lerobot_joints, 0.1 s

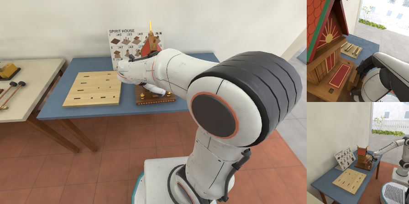R joints -31 4 118 -69 80 123, 554 98 71, 35 2 -94, 7 -100 0, 39, tips 21 36 176, 33 97 178, 9 97 178, -14 61 79, -31 59 72. Torso joints 354. Base. Head -4 51. Camera 17 152 615, 63 -4 -78, -7 -100 0
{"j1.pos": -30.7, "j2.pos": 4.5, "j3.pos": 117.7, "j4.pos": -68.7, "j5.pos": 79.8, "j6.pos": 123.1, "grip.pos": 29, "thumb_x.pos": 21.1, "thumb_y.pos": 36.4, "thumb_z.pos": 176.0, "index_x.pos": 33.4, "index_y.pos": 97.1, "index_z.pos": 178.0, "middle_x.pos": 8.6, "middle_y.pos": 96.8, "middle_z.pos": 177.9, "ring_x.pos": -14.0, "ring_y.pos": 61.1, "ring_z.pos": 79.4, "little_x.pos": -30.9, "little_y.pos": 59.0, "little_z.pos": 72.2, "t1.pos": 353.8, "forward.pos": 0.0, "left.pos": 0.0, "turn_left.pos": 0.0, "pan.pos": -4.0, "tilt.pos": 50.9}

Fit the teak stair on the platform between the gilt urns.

{"j1.pos": -30.7, "j2.pos": 4.8, "j3.pos": 117.8, "j4.pos": -68.7, "j5.pos": 79.1, "j6.pos": 123.2, "grip.pos": 18, "thumb_x.pos": 21.1, "thumb_y.pos": 49.4, "thumb_z.pos": 173.0, "index_x.pos": 32.5, "index_y.pos": 91.2, "index_z.pos": 176.8, "middle_x.pos": 8.3, "middle_y.pos": 89.9, "middle_z.pos": 175.9, "ring_x.pos": -14.2, "ring_y.pos": 61.5, "ring_z.pos": 79.0, "little_x.pos": -30.4, "little_y.pos": 59.0, "little_z.pos": 72.3, "t1.pos": 353.8, "forward.pos": 0.0, "left.pos": 0.1, "turn_left.pos": 0.0, "pan.pos": -4.0, "tilt.pos": 50.9}
